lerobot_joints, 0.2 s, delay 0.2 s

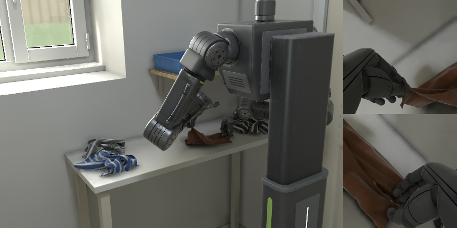R joints -10 24 -29 115 -14 -58 44, 413 -154 825, 14 0 -99, 99 -3 14, 19, tips 13 25 103, 18 56 105, 3 57 105, -10 57 102, -24 59 92. L joints 17 29 -59 121 -12 -71 67, 429 26 912, 23 -18 -96, -97 6 -24, 0, tips 9 -41 104, 17 -39 104, 1 -41 107, -11 -39 102, -24 -40 92. Torso joints 823. Base. Camera -828 902 1420, 82 -50 -29, -53 -85 -3
{"right_j1.pos": -9.9, "right_j2.pos": 24.0, "right_j3.pos": -28.6, "right_j4.pos": 114.6, "right_j5.pos": -13.8, "right_j6.pos": -58.5, "right_j7.pos": 44.1, "right_grip.pos": 23, "right_thumb_x.pos": 12.8, "right_thumb_y.pos": 25.1, "right_thumb_z.pos": 103.5, "right_index_x.pos": 17.7, "right_index_y.pos": 55.6, "right_index_z.pos": 105.2, "right_middle_x.pos": 3.4, "right_middle_y.pos": 56.8, "right_middle_z.pos": 105.0, "right_ring_x.pos": -10.5, "right_ring_y.pos": 57.4, "right_ring_z.pos": 102.1, "right_little_x.pos": -23.6, "right_little_y.pos": 58.9, "right_little_z.pos": 92.1, "left_j1.pos": 16.5, "left_j2.pos": 28.6, "left_j3.pos": -59.2, "left_j4.pos": 120.6, "left_j5.pos": -12.4, "left_j6.pos": -70.7, "left_j7.pos": 67.2, "left_grip.pos": 0, "left_thumb_x.pos": 9.4, "left_thumb_y.pos": -40.7, "left_thumb_z.pos": 104.0, "left_index_x.pos": 17.1, "left_index_y.pos": -38.9, "left_index_z.pos": 104.3, "left_middle_x.pos": 1.3, "left_middle_y.pos": -41.0, "left_middle_z.pos": 106.9, "left_ring_x.pos": -10.8, "left_ring_y.pos": -38.5, "left_ring_z.pos": 102.3, "left_little_x.pos": -23.6, "left_little_y.pos": -40.0, "left_little_z.pos": 92.0, "t1.pos": 823.0, "forward.pos": 0.0, "left.pos": 0.0, "turn_left.pos": 0.0}

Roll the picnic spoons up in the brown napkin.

{"right_j1.pos": -9.9, "right_j2.pos": 24.0, "right_j3.pos": -28.6, "right_j4.pos": 114.1, "right_j5.pos": -14.0, "right_j6.pos": -58.1, "right_j7.pos": 44.3, "right_grip.pos": 9, "right_thumb_x.pos": 13.4, "right_thumb_y.pos": 31.9, "right_thumb_z.pos": 102.6, "right_index_x.pos": 17.7, "right_index_y.pos": 50.7, "right_index_z.pos": 104.8, "right_middle_x.pos": 3.4, "right_middle_y.pos": 54.3, "right_middle_z.pos": 104.3, "right_ring_x.pos": -10.5, "right_ring_y.pos": 51.3, "right_ring_z.pos": 102.2, "right_little_x.pos": -23.4, "right_little_y.pos": 53.1, "right_little_z.pos": 92.1, "left_j1.pos": 16.5, "left_j2.pos": 28.6, "left_j3.pos": -59.2, "left_j4.pos": 120.6, "left_j5.pos": -12.4, "left_j6.pos": -70.7, "left_j7.pos": 67.2, "left_grip.pos": 0, "left_thumb_x.pos": 15.2, "left_thumb_y.pos": -60.9, "left_thumb_z.pos": 95.2, "left_index_x.pos": 16.2, "left_index_y.pos": -27.5, "left_index_z.pos": 99.2, "left_middle_x.pos": 4.3, "left_middle_y.pos": -32.2, "left_middle_z.pos": 102.3, "left_ring_x.pos": -10.8, "left_ring_y.pos": -39.2, "left_ring_z.pos": 102.3, "left_little_x.pos": -23.5, "left_little_y.pos": -40.7, "left_little_z.pos": 91.9, "t1.pos": 823.0, "forward.pos": 0.0, "left.pos": 0.1, "turn_left.pos": 0.0}
